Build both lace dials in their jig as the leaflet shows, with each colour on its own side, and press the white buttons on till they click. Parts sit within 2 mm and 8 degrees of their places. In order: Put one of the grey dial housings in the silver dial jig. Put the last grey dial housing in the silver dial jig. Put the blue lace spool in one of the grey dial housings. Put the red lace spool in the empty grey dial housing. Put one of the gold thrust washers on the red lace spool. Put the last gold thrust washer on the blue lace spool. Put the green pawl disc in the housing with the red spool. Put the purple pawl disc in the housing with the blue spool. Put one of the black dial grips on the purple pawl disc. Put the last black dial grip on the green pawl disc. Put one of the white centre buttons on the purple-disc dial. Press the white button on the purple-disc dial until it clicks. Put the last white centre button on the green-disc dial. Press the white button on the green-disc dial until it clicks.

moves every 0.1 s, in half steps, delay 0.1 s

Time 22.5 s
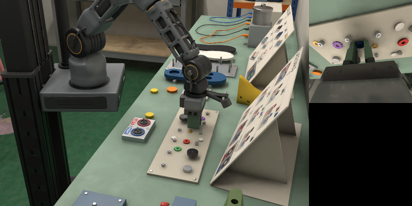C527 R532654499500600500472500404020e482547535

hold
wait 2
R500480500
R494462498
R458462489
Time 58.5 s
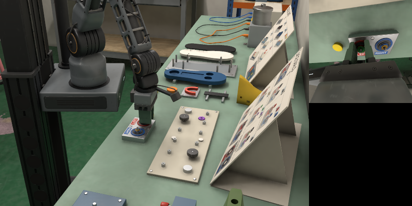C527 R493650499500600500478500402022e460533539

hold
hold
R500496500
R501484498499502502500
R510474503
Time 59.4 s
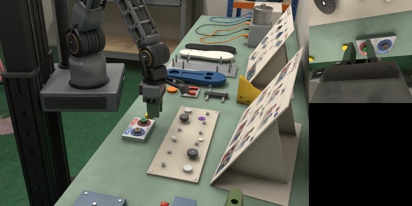C527 R500644501500600499476499403029e461532542

R590504526501506498500
R590512526500506500500
R590518526500506500500
R582522523501504498500
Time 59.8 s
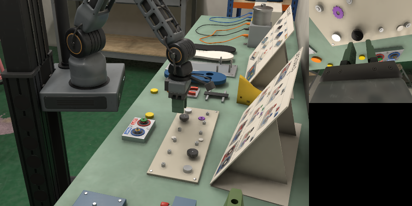C527 R523644508499600499471499404029e472536543

R560522516501504498500
R536518509
R516510505
R506506502
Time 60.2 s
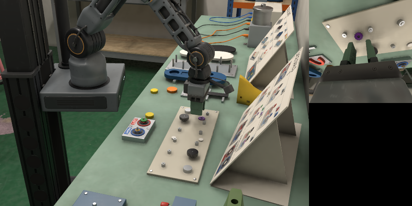C527 R536649511499600500468500405029e481543542

hold
hold
R500500500
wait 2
R498510499
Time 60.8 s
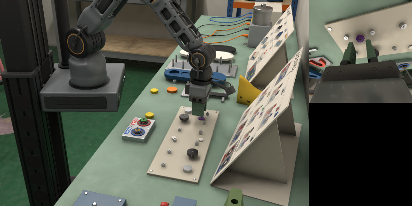C527 R537650512500600500468500405029e482543542

R498518499
R500522497
R500522500
R500514500
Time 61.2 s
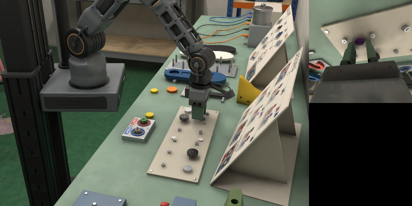C527 R537654511500600500468500405029e483545541

R500506500
hold
R500502500
R500502500500500500485
R500500500
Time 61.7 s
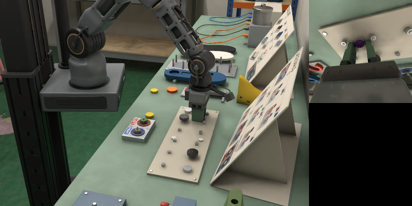C527 R537655511500600500468500405029e484546541

hold
hold
hold
hold
hold
R500500500500500500490
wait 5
R500490500
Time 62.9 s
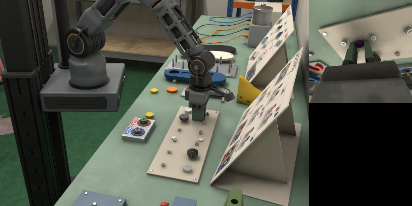C527 R537655511500600500468500405021e484546541

R497478498
R480456480
R462438460
R449440448500498500500
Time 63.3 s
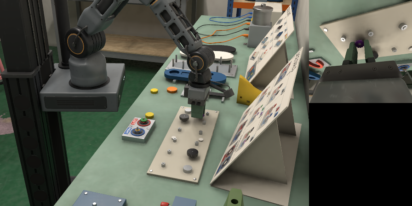C527 R535650510500600500468500405021e481543541

R440452444
R432462443
R427470447
R421482452499498502500
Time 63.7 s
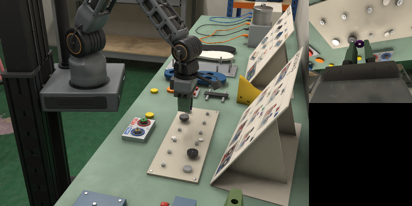C527 R522638498500600500469500405021e470537540

R415492460
R411504470
R408514477500498500500
R410528484
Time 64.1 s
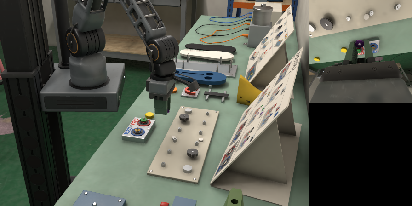C527 R503636489500600500470500405021e460533539

R418538490
R444538496
R467530498
R484518498
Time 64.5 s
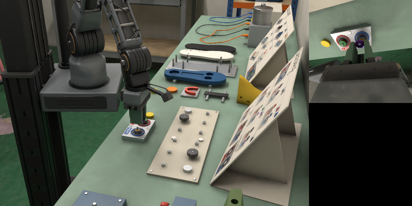C527 R486644487500600500471500404021e455532536

R494510501
R499504502
hold
hold
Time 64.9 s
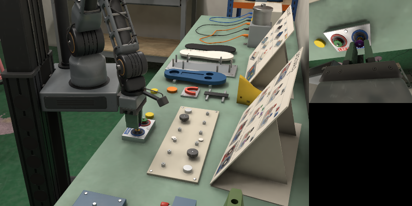C527 R484646486500600500471500404021e455533535

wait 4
R500502500
R501504498
R501504498
R501504498
R500506500
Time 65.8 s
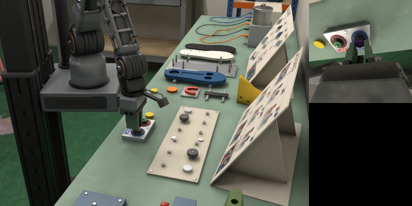C527 R484647486500600500471500404021e455533534

R500508500
R500510500
R500512500
R500510500
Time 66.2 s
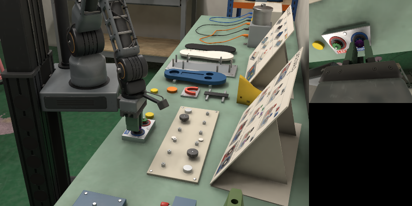C527 R484649486500600500471500404021e456534533

R499506502
hold
R500500500
hold
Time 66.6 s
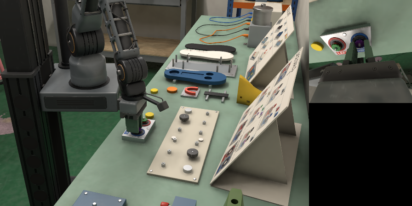C527 R484650486500600500471500404021e457534533

hold
R500500500500500500510
R500500500500500500508
hold
hold
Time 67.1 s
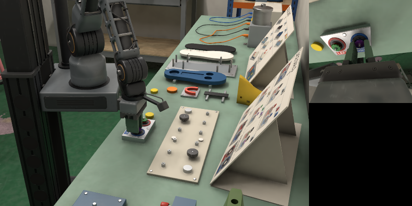C527 R484650486500600500471500404022e457535533

hold
R500490500
R501476498
R521474485
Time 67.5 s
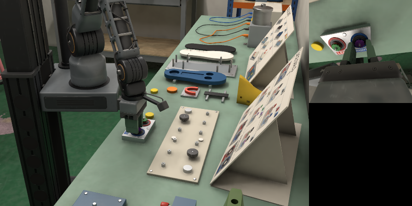C527 R484649486500600500471500404029e456534533

R550482465500500500511
R570490452
R572494451
R571496453
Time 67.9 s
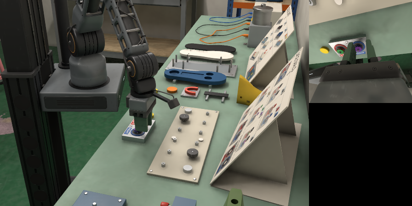C527 R494645479500600500471500404029e460536531

R571498450
R571502450
R571502450
R572504451
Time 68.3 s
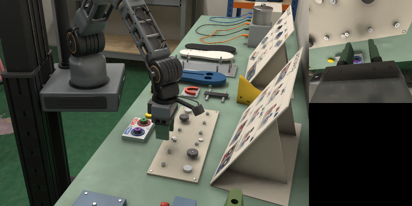C527 R509645468500600500471500404040e468545524

R570506452
R558508461
R540506472498498499500
R525504483
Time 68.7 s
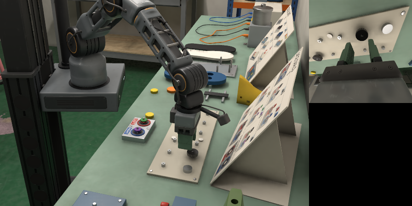C527 R524646458499600500471500404040e477557517

R511502491
R505502496
hold
hold
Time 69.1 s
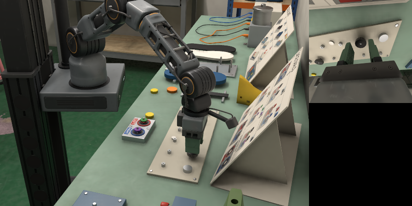C527 R528647456500600500471500404040e479561515

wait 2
R500508500
R500518500
R500524500
R500522500
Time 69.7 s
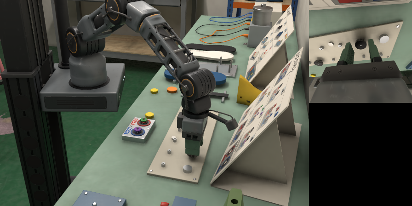C527 R528649456500600500471500404040e479562515

R499514502
R500508500
hold
R500500500
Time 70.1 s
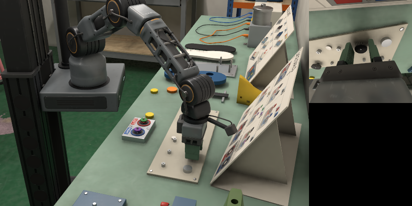C527 R528652456500600500471500404040e480563514

R500498500500500500482
hold
hold
hold
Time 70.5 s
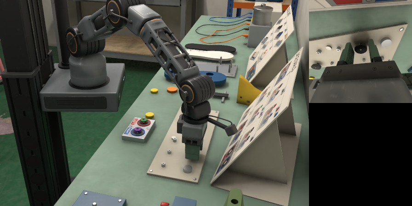C527 R528652456500600500471500404040e480563514

hold
hold
hold
hold
R500486500
